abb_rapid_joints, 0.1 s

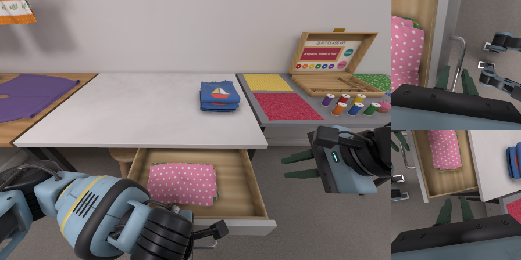R joints 141 73 -96 140 86 -65 -24, 432 -220 902, 39 34 -86, 91 -1 42, 22. L joints 101 20 -91 134 56 -95 20, 321 18 731, 17 -14 -98, -99 1 -17, 28. Torso joints 292. Base. Head 0 42. Camera 232 0 1200, 74 0 -67, 0 -100 0
T_ROB_R: MoveAbsJ [141.0,72.9,-96.1,140.3,85.8,-65.0,-23.5], vmax, fine, tool0;
T_ROB_R: g_MoveTo 21.9;
T_ROB_L: MoveAbsJ [101.2,20.1,-91.1,134.3,56.1,-94.8,20.1], vmax, fine, tool0;
T_ROB_L: g_MoveTo 28.4;
Set_torso [292.5];
Set_base [0.0,0.0,0.0];
Set_head [0.0,42.0];

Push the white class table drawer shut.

T_ROB_L: MoveAbsJ [100.7,20.2,-91.7,134.0,55.2,-94.4,19.8], vmax, fine, tool0;
Set_base [0.0,0.1,0.0];
